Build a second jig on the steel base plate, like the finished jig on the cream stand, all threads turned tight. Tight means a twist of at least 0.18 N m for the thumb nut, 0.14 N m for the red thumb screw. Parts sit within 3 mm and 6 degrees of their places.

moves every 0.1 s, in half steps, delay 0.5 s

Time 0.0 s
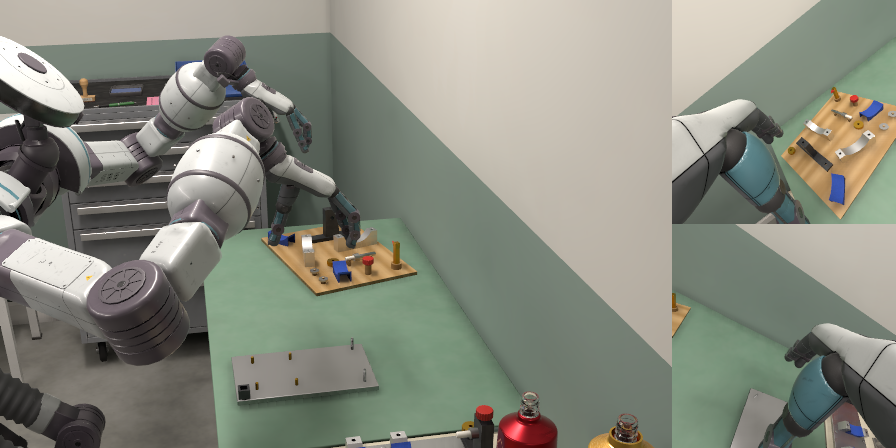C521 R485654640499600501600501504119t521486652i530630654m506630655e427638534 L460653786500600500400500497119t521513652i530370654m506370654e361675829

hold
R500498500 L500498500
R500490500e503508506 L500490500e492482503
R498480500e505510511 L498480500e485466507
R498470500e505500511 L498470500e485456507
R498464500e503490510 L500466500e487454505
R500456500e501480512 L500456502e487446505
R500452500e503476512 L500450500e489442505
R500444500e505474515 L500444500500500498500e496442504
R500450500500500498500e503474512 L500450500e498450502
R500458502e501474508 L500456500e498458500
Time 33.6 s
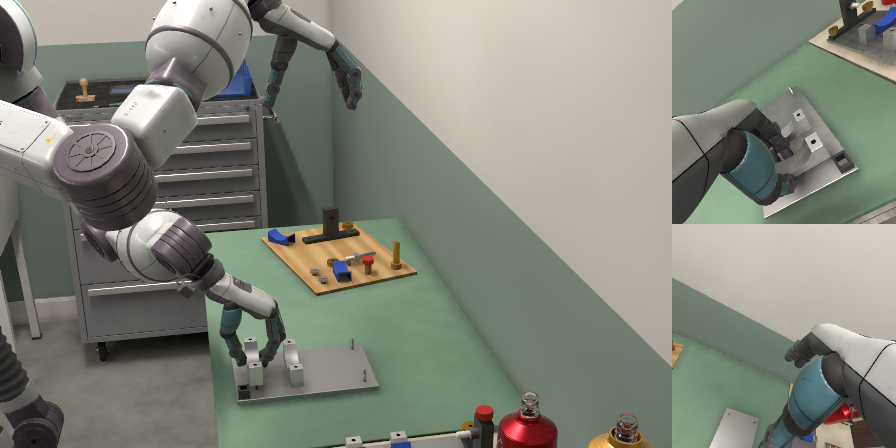C521 R486586635499600501600501504119t521486652i530630654m506630655e419591543 L457705618500600499402500482018t522462653i533424654m509423654e373677711

hold
L500488500
hold
hold
hold
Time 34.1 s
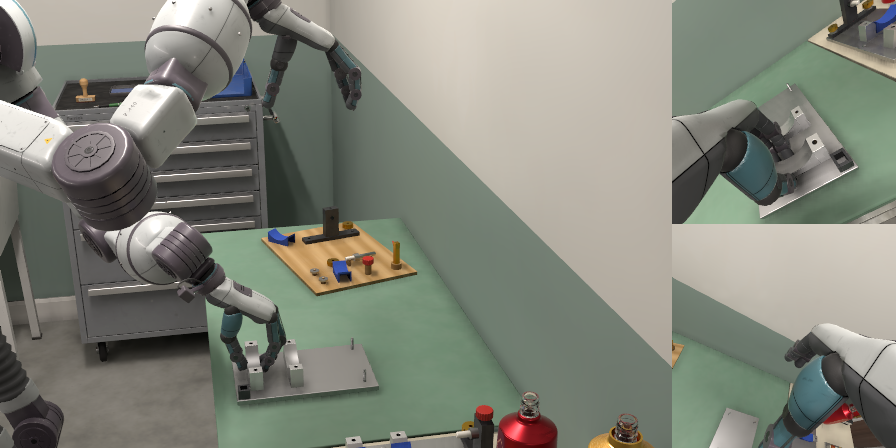C521 R486587635499600501600501504119t521486652i530630654m506630655e419591543 L458708618500600499402500482018t522462653i534424654m509423654e372678711

L500500500
L498504500
L498510500
L500512500
L500508500
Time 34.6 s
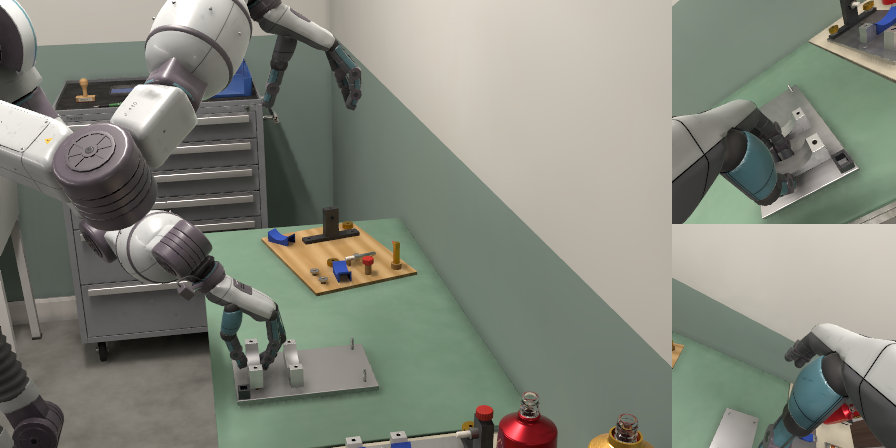C521 R486586635499600501600501504119t521486652i530630654m506630655e419591543 L458706618500600498402500482018t522462653i534424654m509423654e373678711

L498504500
hold
Lt503481494m499509496
hold
Lt502488497i499507498m499505498
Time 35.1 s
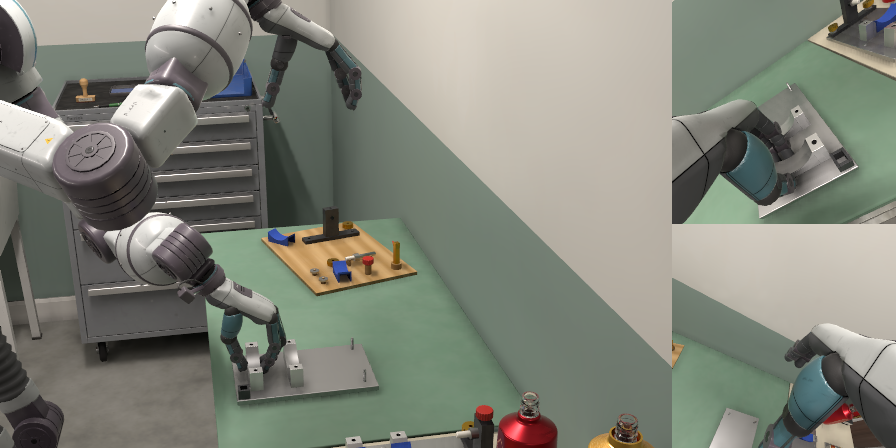C521 R486586635499600501600501504119t521486652i530630654m506630655e419591543 L458708618500600498402500482018t522462653i534424654m509423654e372678711

Lt500498500i500501500m500501500
Lt499500500i500499500m500499500
L500502500t500501500
Li500499500m500499500
Lt500501500m500499500
Lt500504500i500496500m500496500
Lt500508500i500491500m500492500
Lt500506500i499491499m500494500
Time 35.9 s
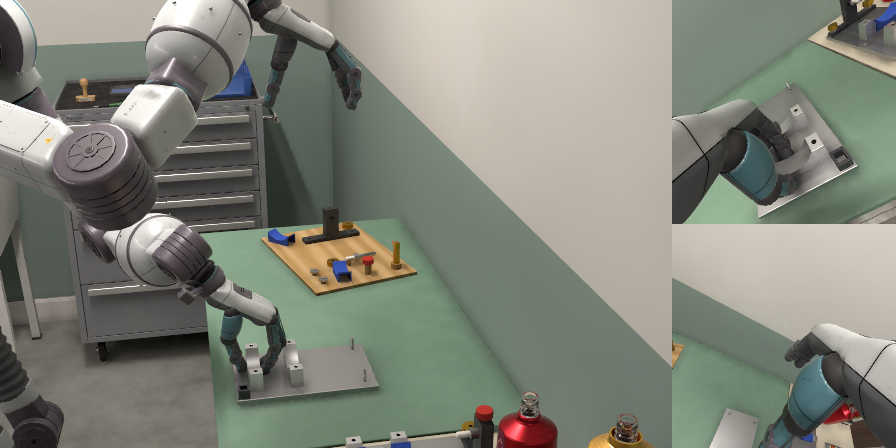C521 R486586635499600501600501504119t521486652i530630654m506630655e419591543 L458708618500600498402500482022t522464653i534422655m509421654e372678711

Lt500502500i499496500
hold
hold
hold
hold
L500488500t500503500i500498500m500497500
